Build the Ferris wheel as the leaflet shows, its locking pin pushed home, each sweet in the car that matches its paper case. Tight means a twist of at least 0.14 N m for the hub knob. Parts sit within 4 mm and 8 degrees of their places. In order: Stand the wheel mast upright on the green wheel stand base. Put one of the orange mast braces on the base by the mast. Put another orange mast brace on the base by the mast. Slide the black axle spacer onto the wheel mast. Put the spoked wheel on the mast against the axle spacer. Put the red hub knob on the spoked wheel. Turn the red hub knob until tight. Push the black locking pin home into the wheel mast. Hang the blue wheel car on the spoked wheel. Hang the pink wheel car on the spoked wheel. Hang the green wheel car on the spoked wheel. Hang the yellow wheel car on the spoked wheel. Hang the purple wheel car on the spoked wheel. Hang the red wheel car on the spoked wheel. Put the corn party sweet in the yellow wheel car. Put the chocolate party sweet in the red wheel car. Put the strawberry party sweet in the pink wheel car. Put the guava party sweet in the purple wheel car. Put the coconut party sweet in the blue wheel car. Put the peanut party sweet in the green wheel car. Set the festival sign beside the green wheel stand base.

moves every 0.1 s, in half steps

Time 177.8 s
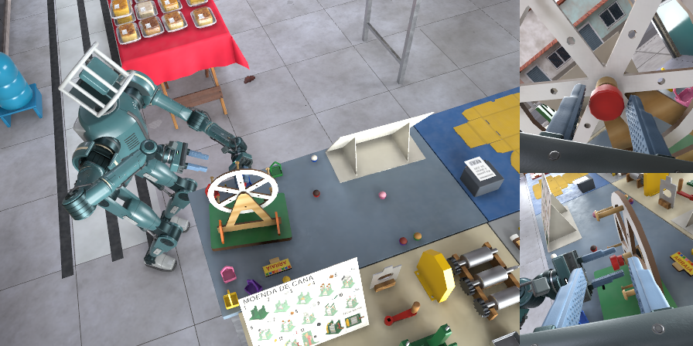C553 R422815502591542498498500400046e324789445 L451849499512496401429569489045e392864606

L500500500487506622500
L500500500487506620500
L500500500487504620500
L500500500487504622500
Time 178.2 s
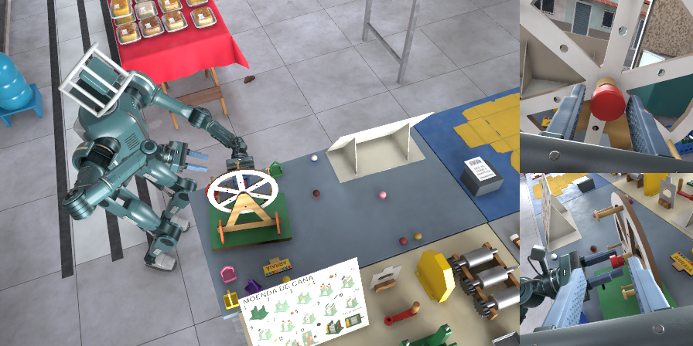C553 R422815502591542498498500400046e324789445 L451849499512496401401489488045e394861608

L500500500487506620500
L500500500485506620500
L500500500487504620500
L500500500487504622500
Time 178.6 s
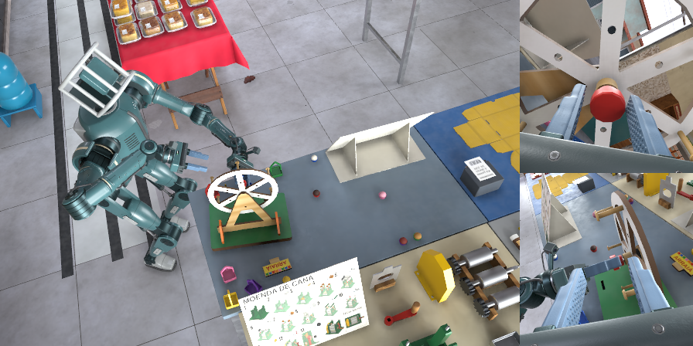C553 R422815502591542498498500400046e324789445 L451848499512496401444417496045e397859611

L500500500487506620500
L500500500487506620500
L500500500487506622500
L500500500487506622500
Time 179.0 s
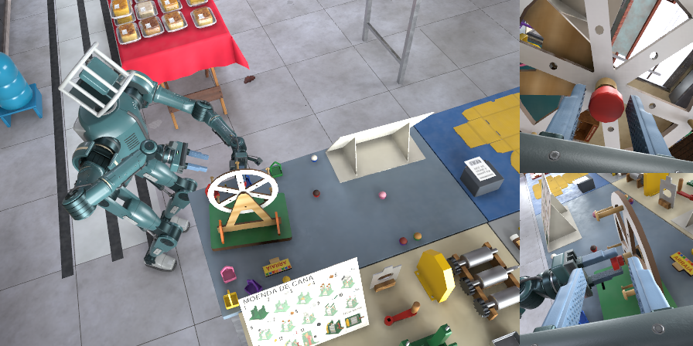C553 R422815502591542498498500400046e324789445 L451848499512496401527404507045e399855613

L500500500487506622500
L500500500487504620500
L500500500487504620500
L498500500487506620500
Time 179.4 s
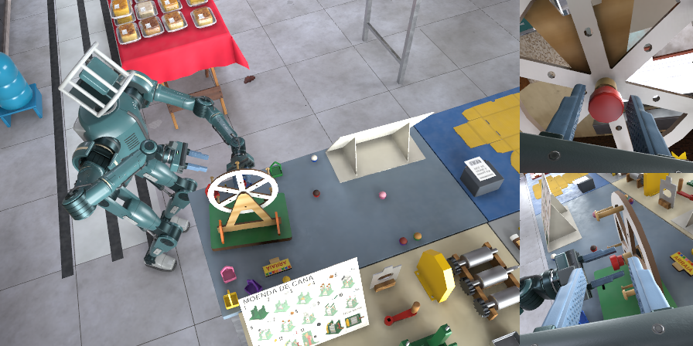C553 R422815502591542498498500400046e324789445 L451848499512496401591460513045e401850615

L500500500487506622500
L500500500487506620500
L500498500487506620500
L500500500487506620500
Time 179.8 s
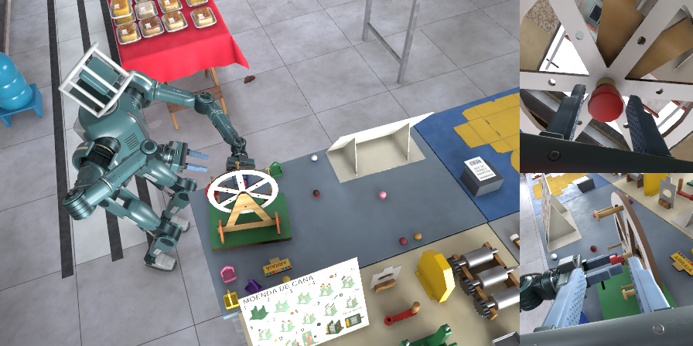C553 R422815502591542498498500400046e324789445 L451848499512496401593535510045e403845616

L500500500487504620500
L500500500487504620500
L500500500487506620500
L500498500487506620500
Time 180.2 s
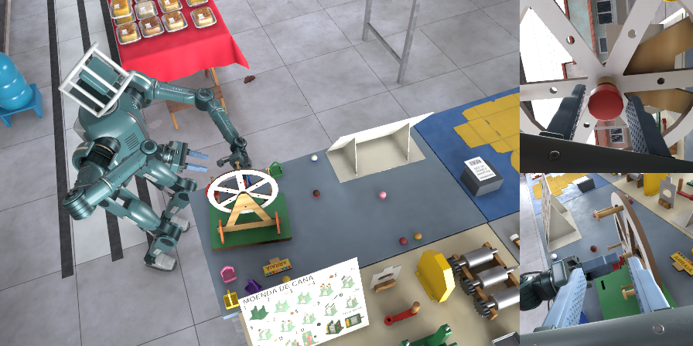C553 R422815502591542498498500400046e324789445 L451848499512496401524597499045e404840616

L500500500488506612500
L500500500492504572500
L500500500497500528500
hold
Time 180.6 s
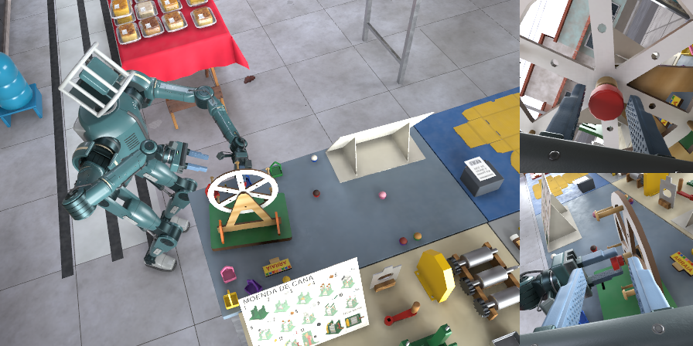C553 R422815502591542498498500400046e324789445 L451848499512496401481598494045e405836616

hold
L498500500502500486500
L498500500503500474460
L498500500502500480460
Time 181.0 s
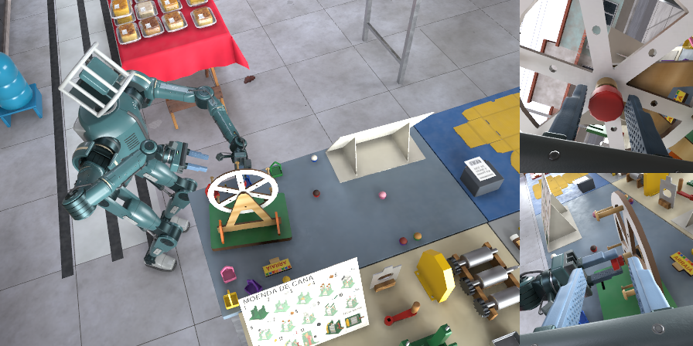C553 R422815502591542498498500400046e324789445 L451848499512496401489599495041e405837616

L498500500500500492460
hold
L500500500502500492500
L500500500505498452500
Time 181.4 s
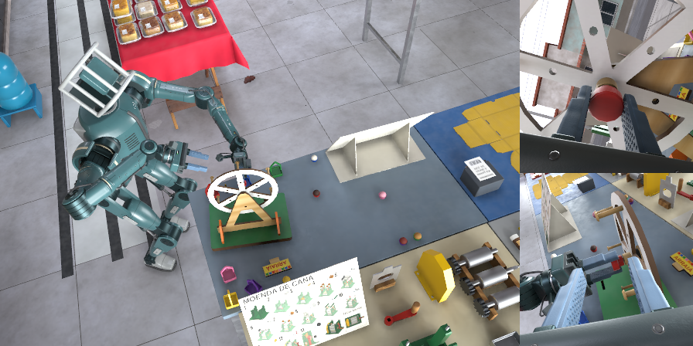C553 R422815502591542498498500400046e324789445 L451848499512496401498600496033e405837616

L500500500510496410500
L500500500514496388500
L500500500513496382500
L500500500513494382500
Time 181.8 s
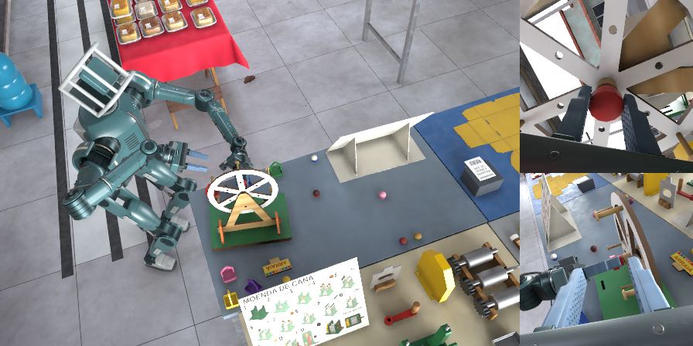C553 R422815502591542498498500400046e324789445 L451848499512496401570571506033e404841616

L500500500511494382500
L500500500513496382500
L500500500513496382500
L498500500513496380500
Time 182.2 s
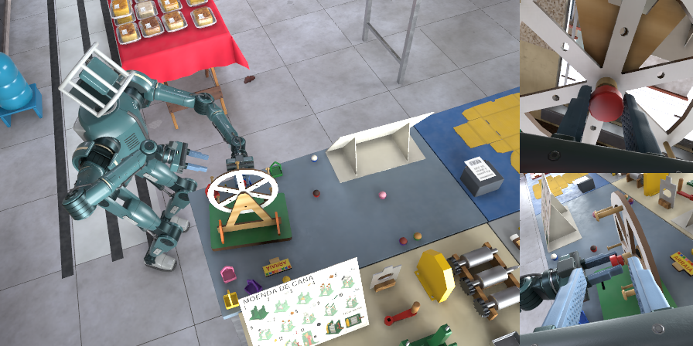C553 R422815502591542498498500400046e324789445 L451848499512496401599493512033e403846616

L498500500512496384500
L498500498511496382500
L498500498513496382500
L498500500513494380500
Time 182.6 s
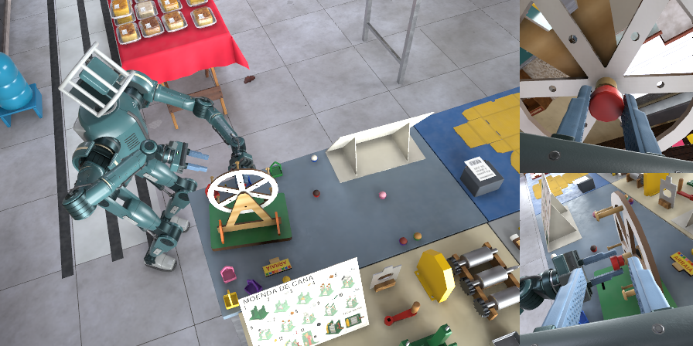C553 R422815502591542498498500400046e324789445 L451848499512496401559420510033e401851614

L498500500513494382500
L498500498513496382500
L498500498513496382500
L498500500513496382500
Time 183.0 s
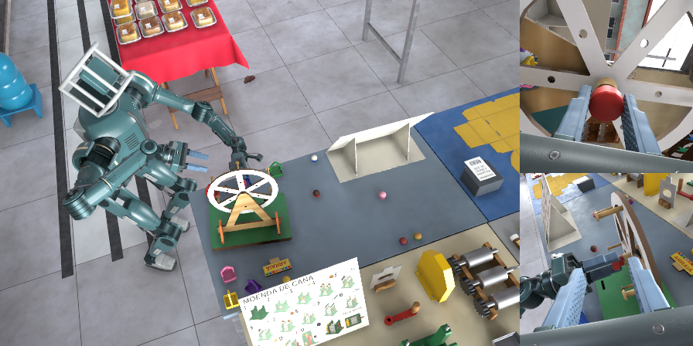C553 R422815502591542498498500400046e324789445 L451848499512496401479402501033e399855613

L498500500513496382500
L498500498513496382500
L498500500511496382500
L498500500513496382500
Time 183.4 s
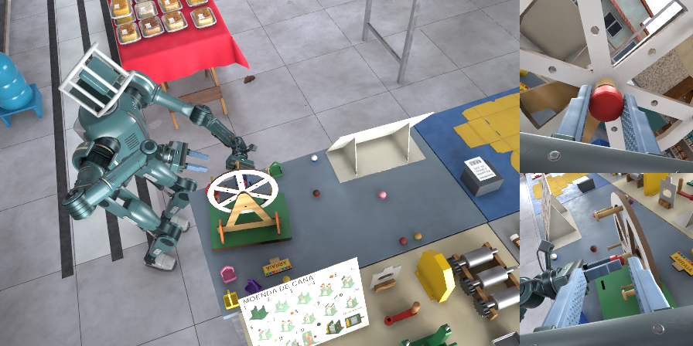C553 R422815502591542498498500400046e324789445 L451848499512496401419442492033e396859610

L500500500513496380500
L500500498513496380500
L500502500511496382500
L500502500513496382500
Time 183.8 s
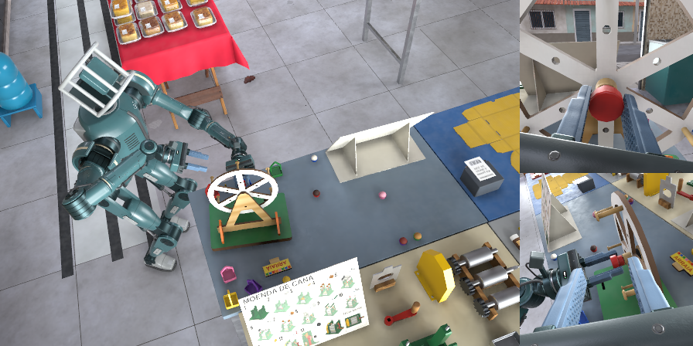C553 R422815502591542498498500400046e324789445 L451848499512496401407534487033e394862608

L500502500513494382500
L500502500513494382500
L500502500513496382500
L500500498513494382500
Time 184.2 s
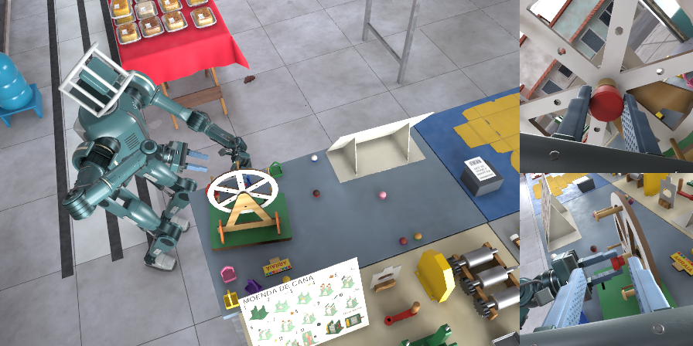C553 R422815502591542498498500400046e324789445 L451848499512496401465593492033e392864606

L500500500514494390512
L500500500508496428500
hold
hold
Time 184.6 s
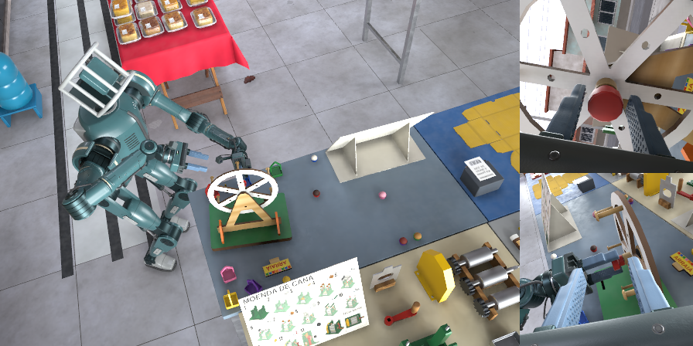C553 R422815502591542498498500400046e324789445 L451849499512496401507600497045e391865605

L500500500498500508500
L500500500495502546500
L500500500490504588500
L502498500486504610500
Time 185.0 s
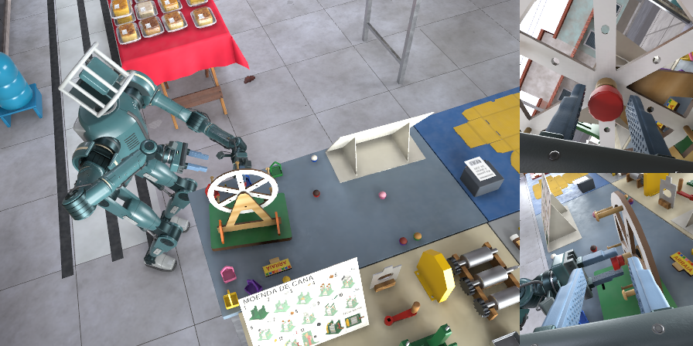C553 R422815502591542498498500400046e324789445 L451849499512496401466594492045e392865605

L500500500486506614500
L500500500486506616500
L500500500486504616500
L500500500486504616500
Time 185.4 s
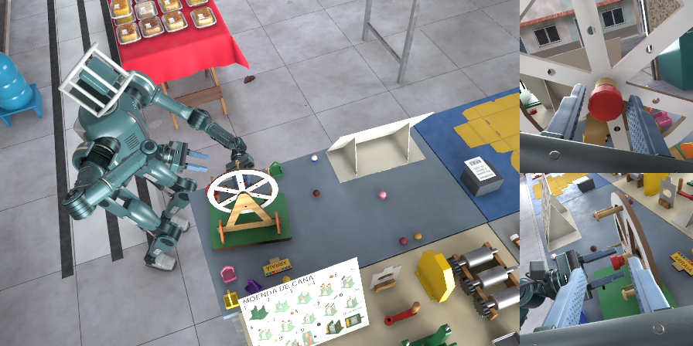C553 R422815502591542498498500400046e324789445 L451848499513496401408537487045e393863607

L500500500486506616500
L500500500486506616500
L500500500486504616500
L500498500486504616500
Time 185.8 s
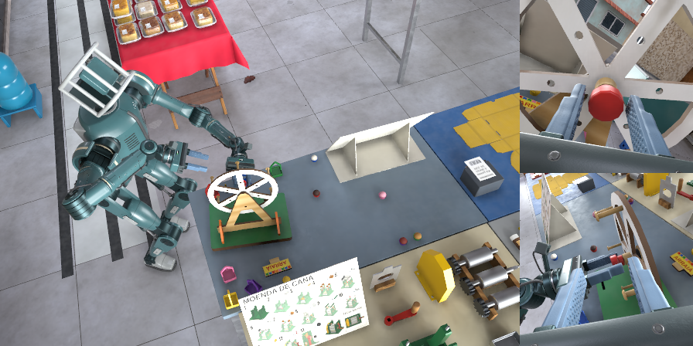C553 R422815502591542498498500400046e324789445 L451849498513496401411455491045e395861609

L500500500486504616500
L500500500486506614500
L500500500486506616500
L500500500486504616500
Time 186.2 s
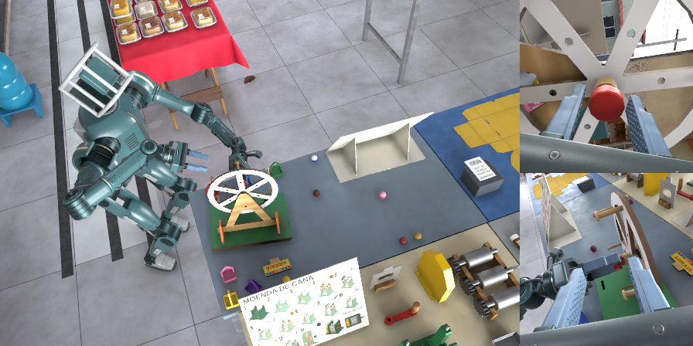C553 R422815502591542498498500400046e324789445 L451848499512496401473404500045e397857612

L500500500486504614500
L500500500486506616500
L502500500486506614500
L500500500486504616500
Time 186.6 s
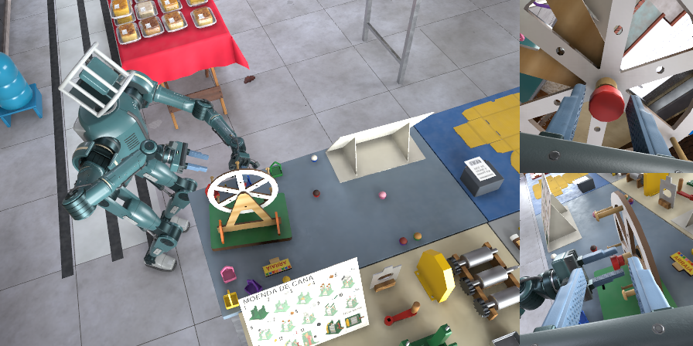C553 R422815502591542498498500400046e324789445 L451848498512496401552415510045e400853614

L500500500486504616500
L498498500486506616500
L500500500486506614500
L500500500486506616500
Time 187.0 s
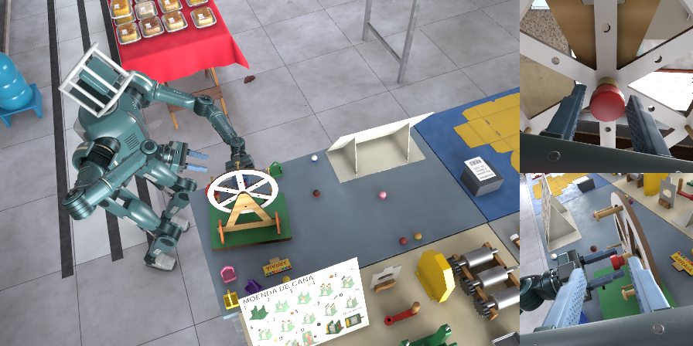C553 R422815502591542498498500400046e324789445 L451848498512496401598484513045e402849615

L500500502486504614500
L500500500486504614500
L500500500486506614500
L500500500486506616500
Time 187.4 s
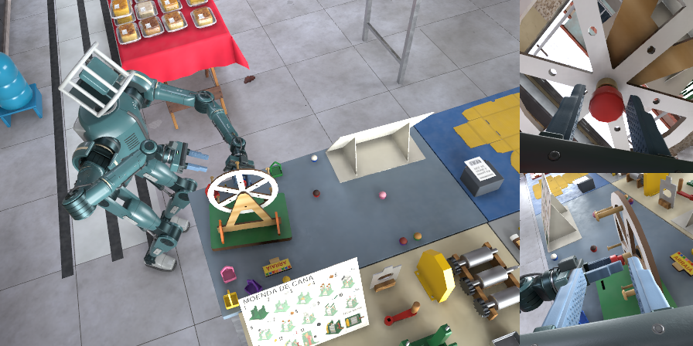C553 R422815502591542498498500400046e324789445 L451848499512496401578562507045e403844616

L500500500488504608500
L500500500492502570500
L500500500497502528500
hold
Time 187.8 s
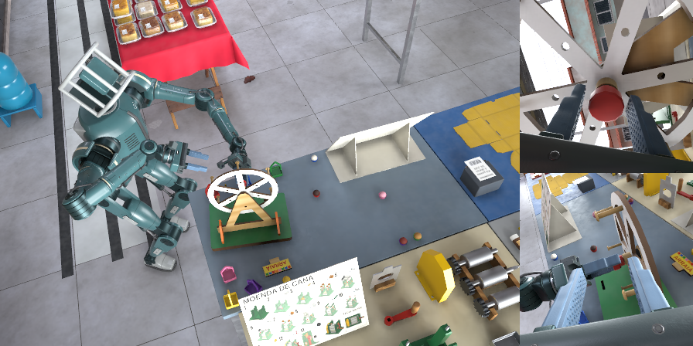C553 R422815502591542498498500400046e324789445 L451848499512496401546589502045e404841616

hold
L500500500500500498500
L500500502500500498460e498510502
L500500502500500498460
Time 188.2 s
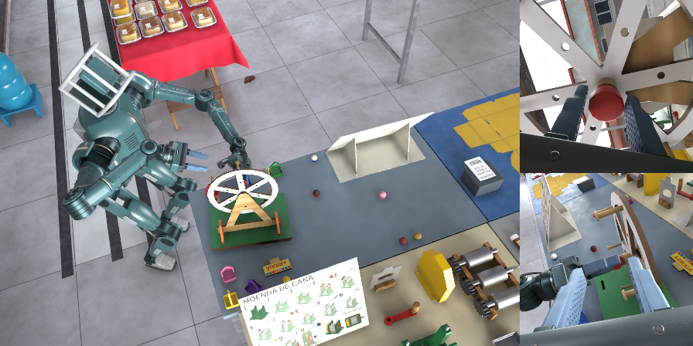C553 R422815502591542498498500400046e324789445 L451848499512496401547588502035e404841616

L500500500500500498461
hold
L500500500502500492500
L500500500505498456500
